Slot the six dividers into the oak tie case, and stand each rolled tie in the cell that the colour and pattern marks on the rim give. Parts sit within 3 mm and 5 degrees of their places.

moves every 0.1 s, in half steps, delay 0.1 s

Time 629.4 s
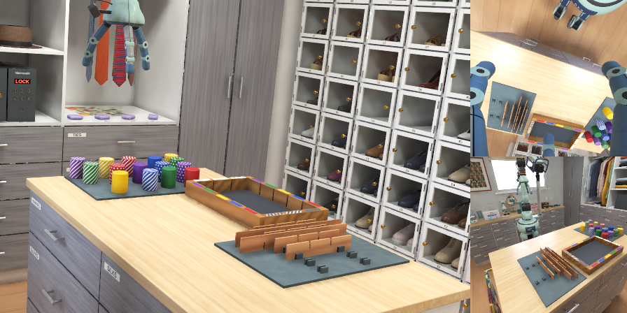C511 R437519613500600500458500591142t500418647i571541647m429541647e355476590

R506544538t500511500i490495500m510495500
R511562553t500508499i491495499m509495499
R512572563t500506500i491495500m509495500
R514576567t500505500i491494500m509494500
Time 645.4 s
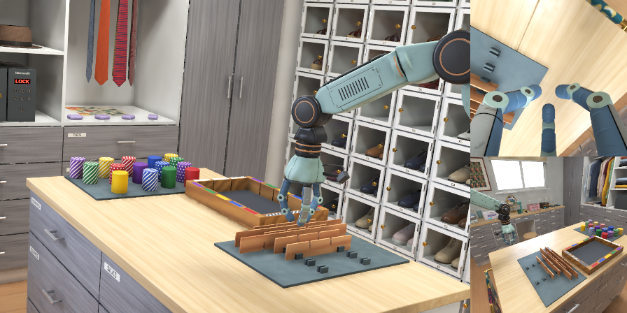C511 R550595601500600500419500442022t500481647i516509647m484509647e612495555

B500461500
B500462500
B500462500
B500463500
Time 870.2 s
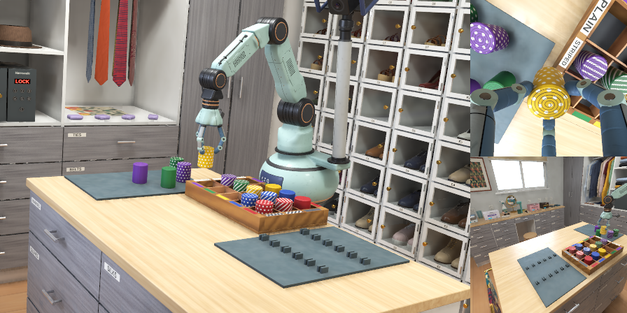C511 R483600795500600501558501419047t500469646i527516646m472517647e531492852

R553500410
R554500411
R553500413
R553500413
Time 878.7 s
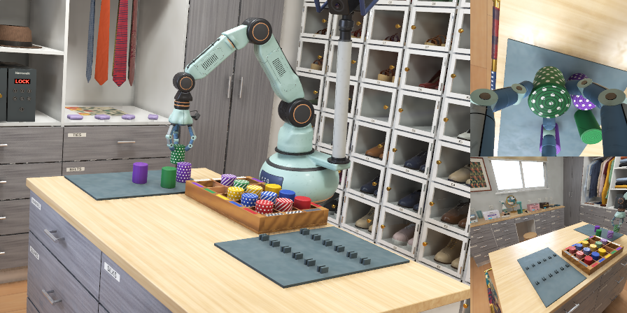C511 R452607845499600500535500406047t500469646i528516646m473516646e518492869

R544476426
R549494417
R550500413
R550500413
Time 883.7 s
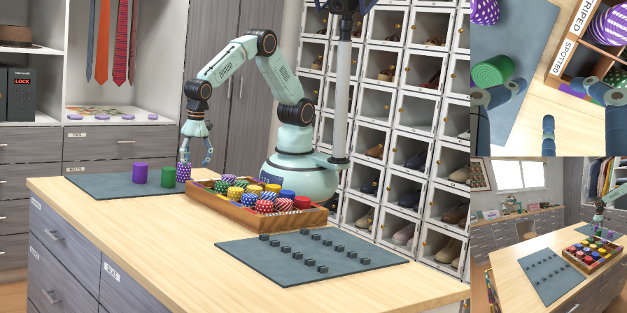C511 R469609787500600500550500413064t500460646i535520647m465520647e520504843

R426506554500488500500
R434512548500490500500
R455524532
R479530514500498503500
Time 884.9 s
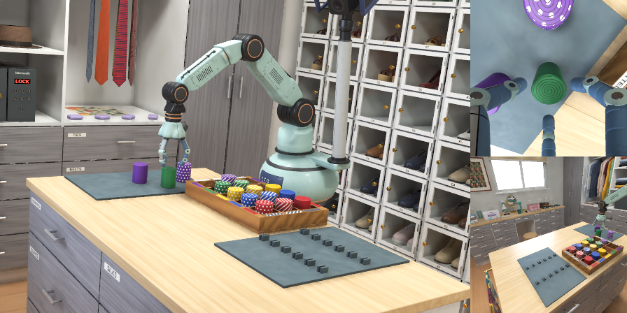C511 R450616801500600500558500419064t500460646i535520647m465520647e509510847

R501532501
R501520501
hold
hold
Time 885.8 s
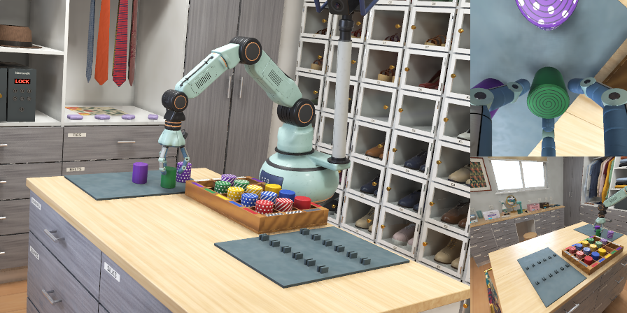C511 R450623802500600500558500419056t500464646i532518647m469518647e507512845

Rt500504500i496497500m505498500
Rt500501500i499500500m501499500
Rt500509497i488494496m512492496
Rt500518493i477487489m523486489
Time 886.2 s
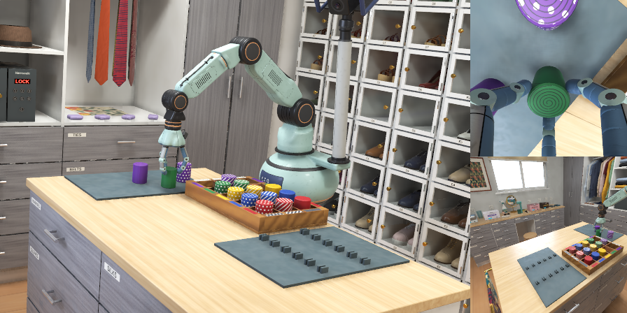C511 R450623802500600500558500419051t500467647i529517647m471517647e507512845

Rt500525490i470483484m530482483
hold
Ri472484486m529483485
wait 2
R500474500
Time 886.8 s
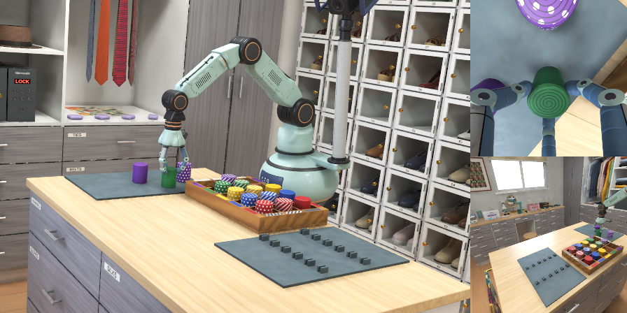C511 R450623802500600500558500419047t500469646i528516646m473516646e507512845

R499446499
R499420499
R506410500
R532426494
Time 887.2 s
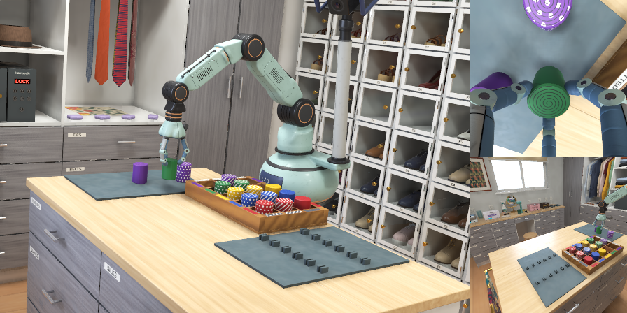C511 R449612801500600500558500419047t500469646i528516646m473516646e510508848

R562452489
R587478485
R597494483
R598498482
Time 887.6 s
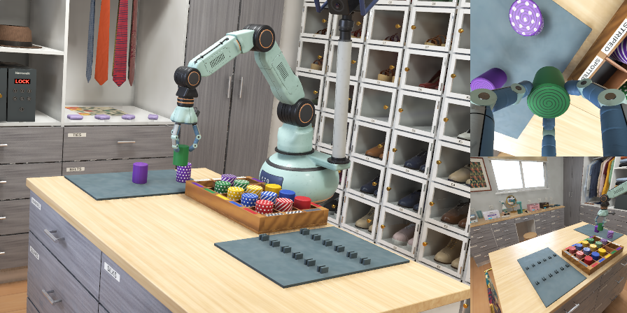C511 R462601799499600500558500419047t500469646i528516646m473516646e520499851

R600500483
R600500483
R601500482
R600500483
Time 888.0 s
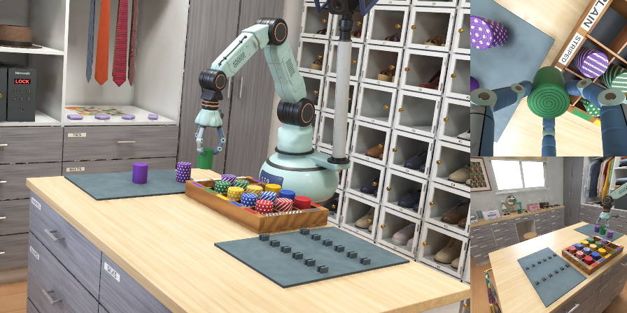C511 R484601795499600500558501419047t500469646i528516646m473516646e531492852

R600500483
R600498483
R600498483
R600500483
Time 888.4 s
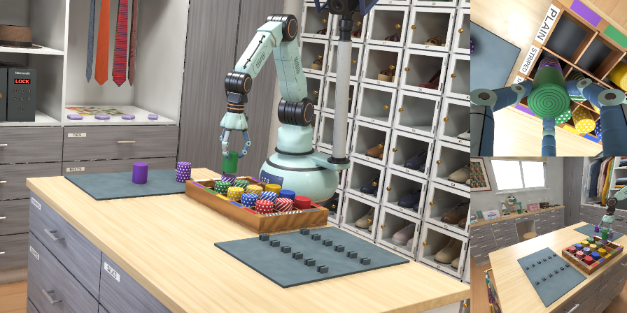C511 R507601792499600500558501419047t500469646i528516646m473516646e541487853

R594502483
R580512487
R560524490
R532534494
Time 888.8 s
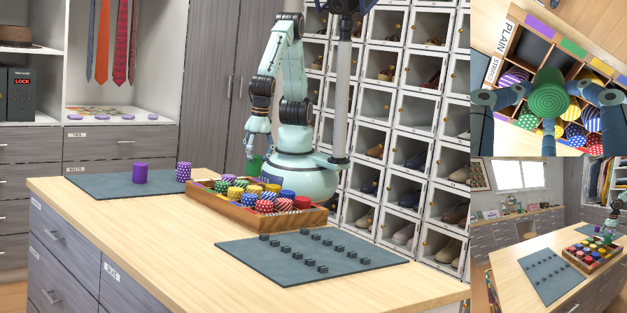C511 R527602788499600500558501419047t500469646i528516646m473516646e548486853

R511536497
R501524499m528482485
hold
hold
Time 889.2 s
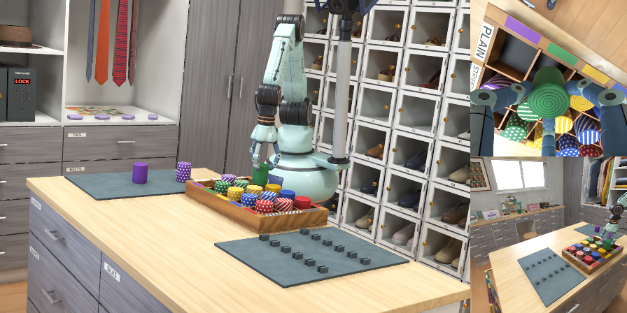C511 R531608787500600500558500419047t500469646i528516646m473516646e548488849

hold
R500522500501500501500
R500544500
R500554500500500503500
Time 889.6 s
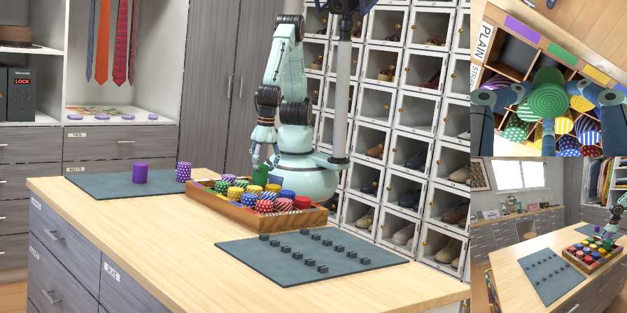C511 R531610787499600500558501419047t500469646i527516646m473516646e547488848

R500554500
R500542500
R500524500t500518494i478487491m522486490
R500510500t500506498i492495498m508495498
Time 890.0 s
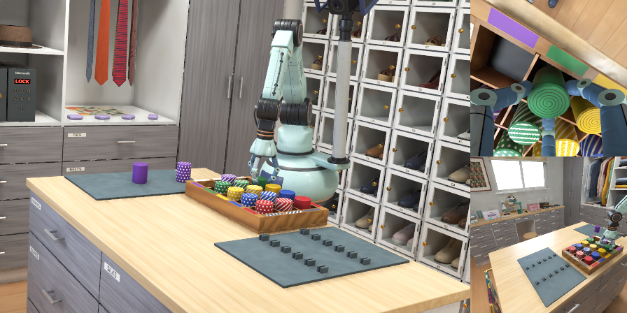C511 R531621787498600501558502419047t500469646i527516646m473516646e545493841

Rt500499500i501500500m499500500
Rt500497500i503502500m498502500
Rt500495500i504503500m496502500
Rt500494500i505503500m495503500
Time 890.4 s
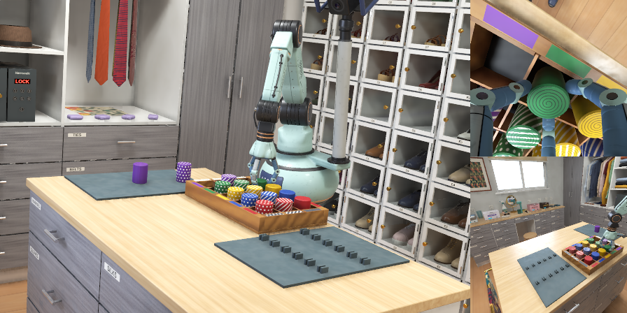C511 R531622787498600500558501419053t500466646i530517646m470517647e545493841

Rt500496500
Rm498501500
hold
hold
R500470500t500499500m499500500
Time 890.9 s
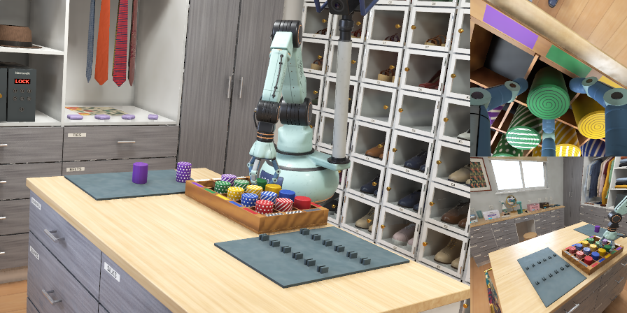C511 R531623787498600500558501419062t500461646i534519646m466520647e545493841

R494442503
R472438515500502500500
R446450532501506499500
R422470543501508499500
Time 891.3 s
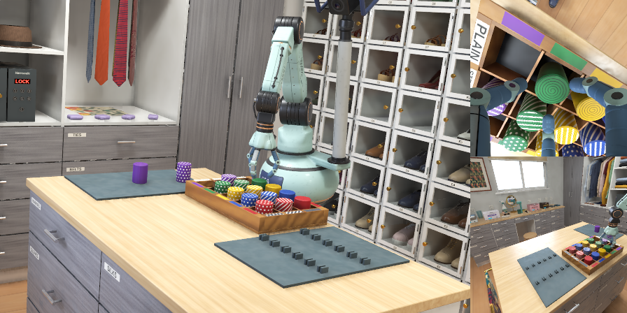C511 R529613789498600500558501418063t500460646i534520646m466520647e546489847

R410490550500510500500
R404500553500510500500
R404500553500510500500
R404500553500510500500
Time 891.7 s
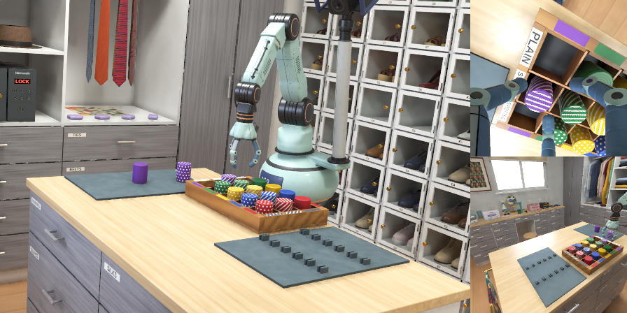C511 R510609799499600500552500415063t500460646i534520646m465520647e541487854

R404500553501510501500
R404502553501510501500
R404502553500512500500
R404500553500512500500
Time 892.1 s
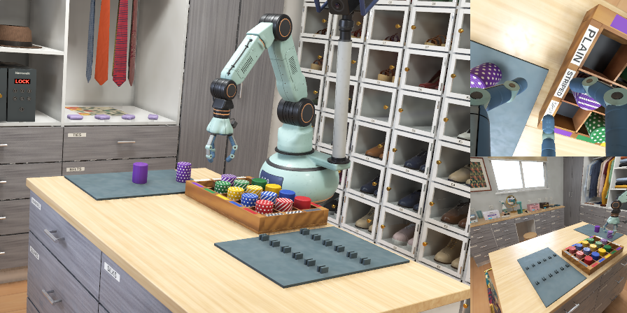C511 R489609811500600500545500411063t500460646i534520646m465520647e533488858

R404500553501510501500
R410504550501510501500
R418510544500508503500
R446524532500506503500
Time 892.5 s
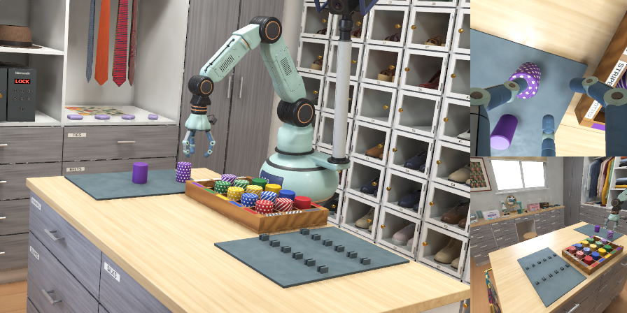C511 R469609823501600500538500407063t500460646i534520646m465520647e523492861

R476534514
R492524503
R499508501500500500500
hold
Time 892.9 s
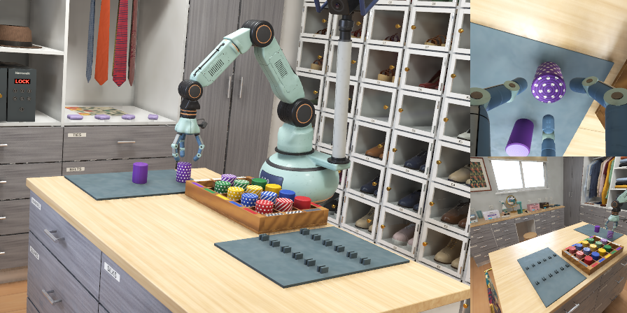C511 R461615827500600500535500406063t500460646i534520646m465520647e517496860

hold
R501516499
R501532499
R501538499
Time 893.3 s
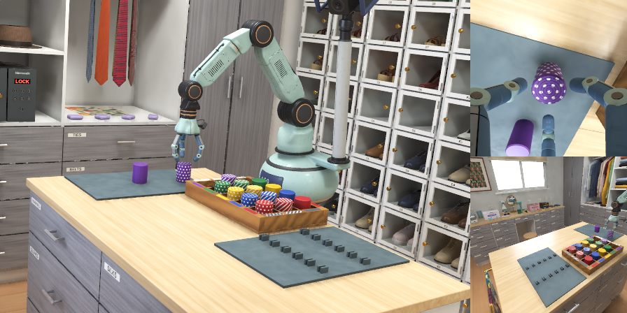C511 R461616827500600500535500406063t500460646i534520646m465520647e517496860

R500534500
R500520500
hold
hold
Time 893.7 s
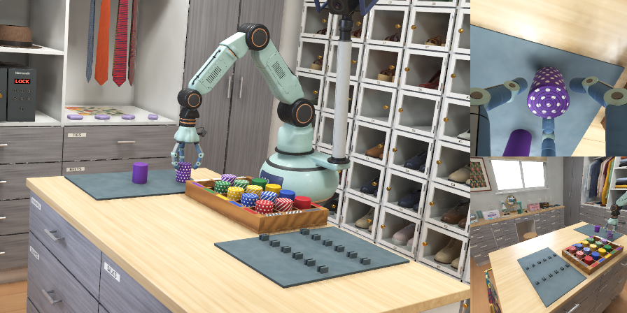C511 R461623827500600500535500406063t500460646i534520646m465520647e514499858

Rt500504500i496498500m504498500
hold
Rt500504500m504498500
Rt500504500i496498500m504498500
Rt500504500m504498500
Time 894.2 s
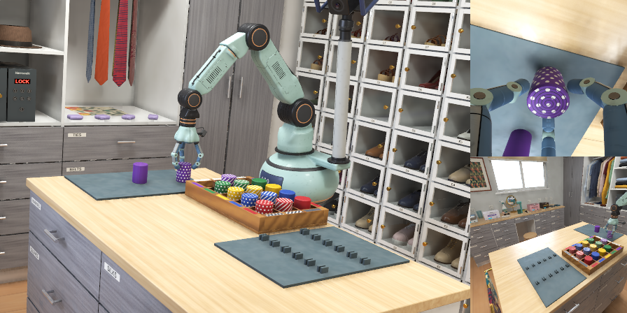C511 R461623827500600500535500406055t500464646i531518646m469518647e514499858

Rt500504500i497498500m504498500
Rt500500501i500500501m501499500
Rt500508498i489493497m512493496
Rt500518493i477487490m523487489
Rt500524489i470483484m530483484
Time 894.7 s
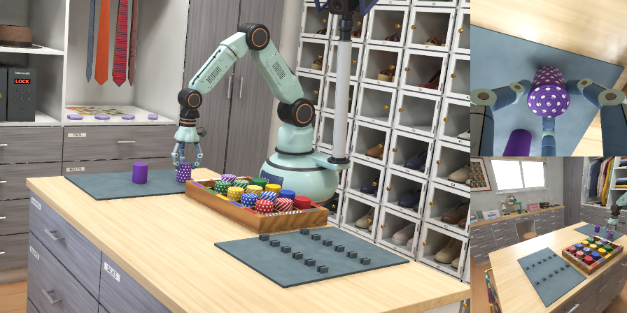C511 R461623827500600500535500406049t500467647i528516647m472516646e514499858

Rt500523490
Rm528483486
hold
hold
R500472500
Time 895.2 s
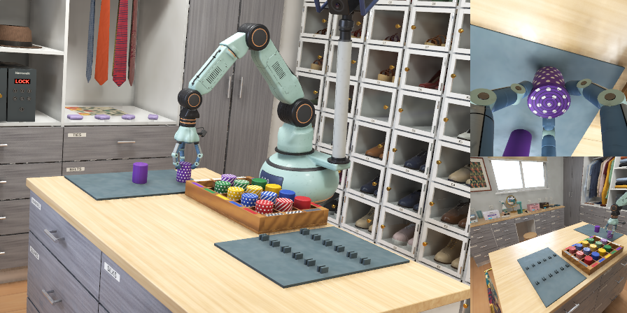C511 R461623827500600500535500406047t500469646i527516646m473516646e514499858

R500440500
R500416500
R503404494
R520426467
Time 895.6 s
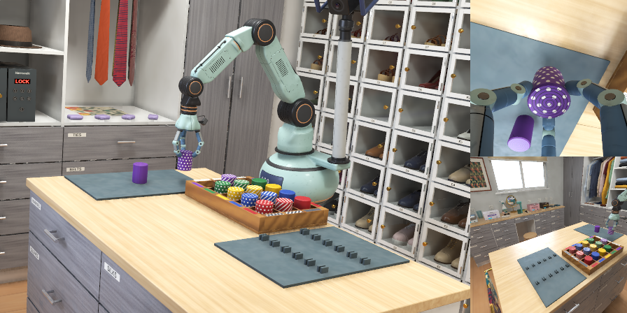C511 R461611827500600500535500406047t500469646i527516646m473516646e519494861

R537458436
R549482415
R554496409
R556500404
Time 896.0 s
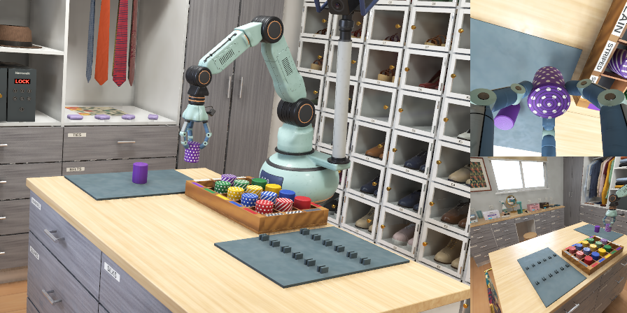C511 R470600812500600500535500406047t500469646i527516646m473516646e526491860

R554502406
R556502407
R553502410
R546510420
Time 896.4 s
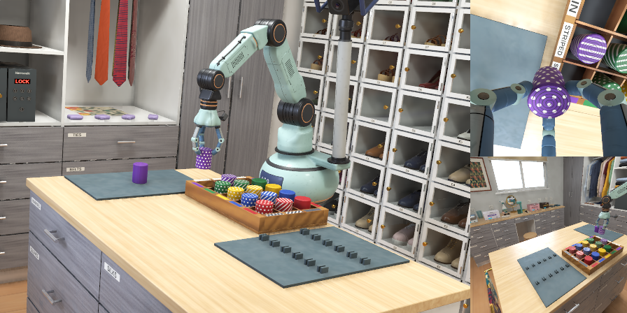C511 R482600792500600500535500406047t500469646i527516646m473516646e529494851

R536524441
R518534465
R507536487
R501524499
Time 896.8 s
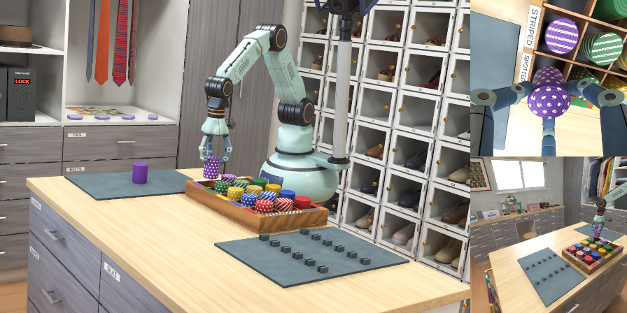C511 R488606780500600500535500406047t500469646i527516646m473516646e530498842

hold
hold
hold
R499524499
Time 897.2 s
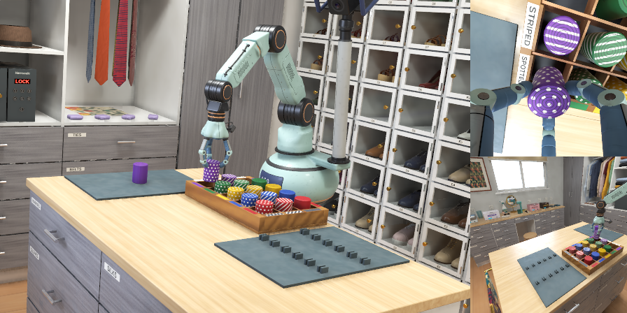C511 R488608780500600500535500406047t500469646i527516646m473516646e529499841

R499548499501500499500
R499558499
R500552500
R500540503t500521492m528484486
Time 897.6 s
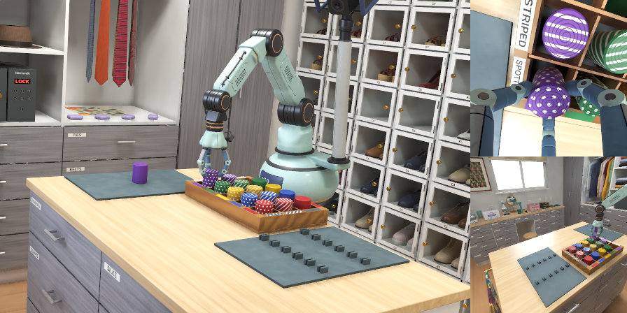C511 R488618780501600501535500406047t500469646i527516646m473516646e527503838

R499526501t500516494i478486489m522488490
R500510500t500506499i492495498m508496498
Rt500499500i501501500m499500500
Rt500497500i502502500m497502500
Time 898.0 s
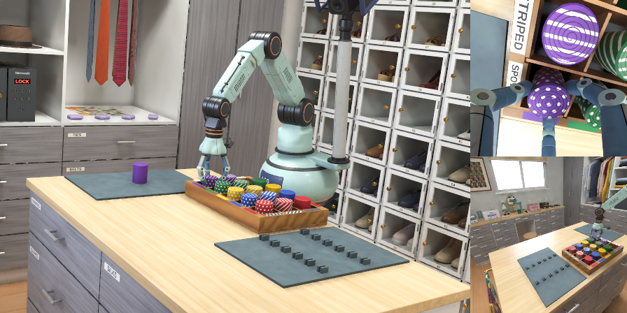C511 R488622780501600500535500406048t500468646i528516646m472516646e525505836

Rt500496500i504503500m496502500
Rm497502500
Rt500498500i503502500
Rt500498500i502501500m498501500
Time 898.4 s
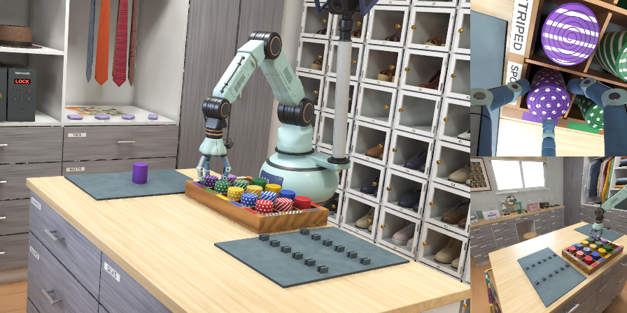C511 R488623780501600500535500406057t500464646i532519646m468518646e525505836

hold
Rt500498500
Ri501500500
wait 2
R499476499t500499500i501501500m498501500
R496450502
R479438508500498500500
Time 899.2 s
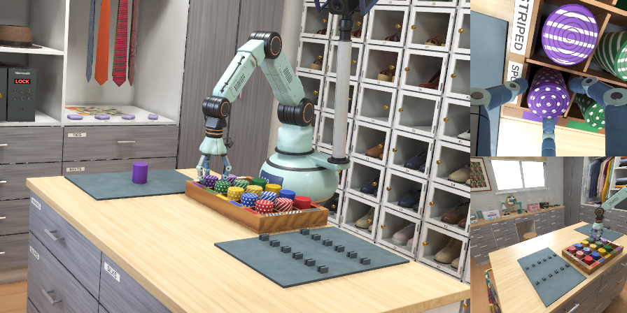C511 R488621780501600500535500406061t500461646i534519646m467519646e526505837

R457442517500494500500
R433464528500492500500
R416488534500490500500
R409500536500490500500
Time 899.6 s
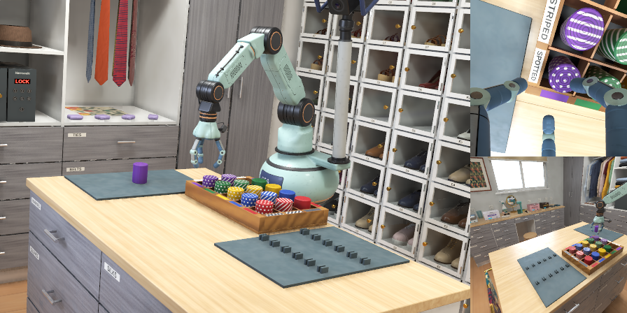C511 R479609784501600500539500408063t500460646i534520646m465520646e524501842

R408502538500490500500
R408500538501490501500
R407500539500490503500
R408502538499490501500
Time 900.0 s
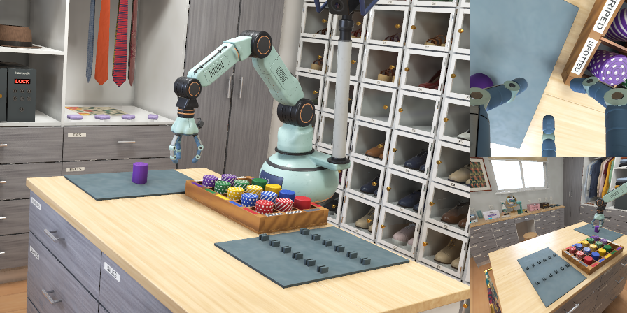C511 R459609792501600501546500411063t500460646i534520646m465520646e515506844

R408502538500488500500
R408502538501488501500
R408502538500490503500
R415506533499492501500
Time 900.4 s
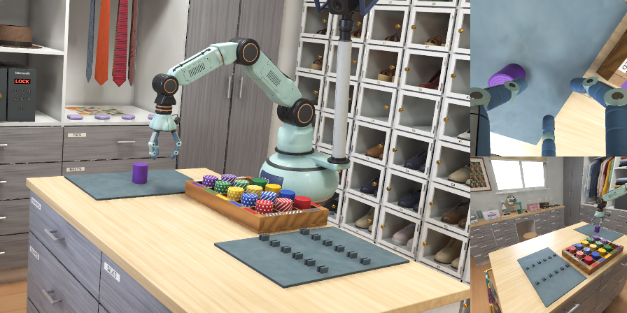C511 R439609801501600501553500415063t500460646i534520646m465520646e504515847

R426512530499492501500
R453524519
R478530509500498503500
R496520502
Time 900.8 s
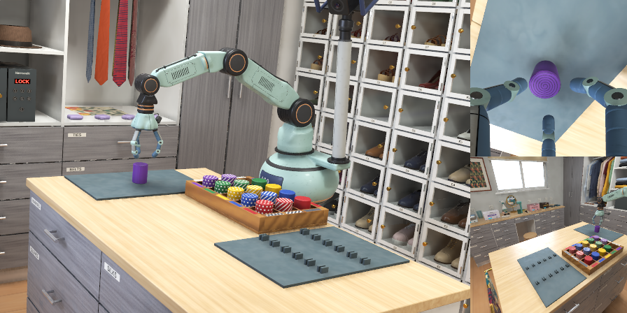C511 R423612807501600500558500418063t500460646i534520646m465520646e495525849

R500506500
R500500500500500500500
hold
R500504500
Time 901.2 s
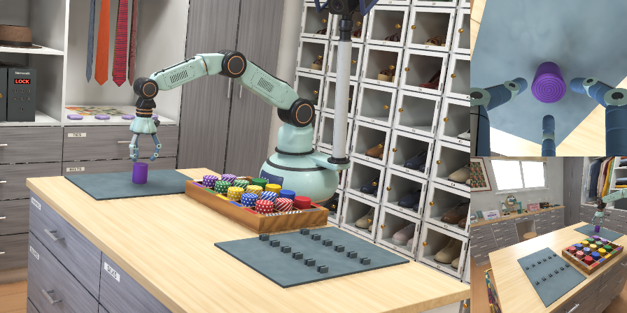C511 R422615808500600500558500419063t500460646i534520646m465520646e494526848

R500516500
R500530500
R500536500
R501534499
